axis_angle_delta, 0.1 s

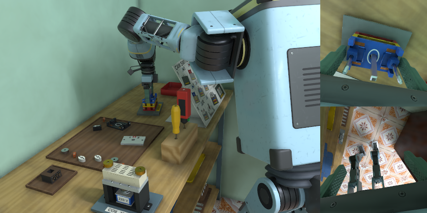R 330 -157 301, 0 0 -100, 0 -100 0, 110. L 561 381 72, 1 1 -100, 95 -31 0, 99. Base. Camera -723 545 572, 91 -15 -39, -18 -98 -4

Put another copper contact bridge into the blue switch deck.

right position: 0.0 0.0 0.0
left position: -0.1 -0.1 0.7; rotation: 0.37 0.66 0.66 0.1; gripper: 10.5
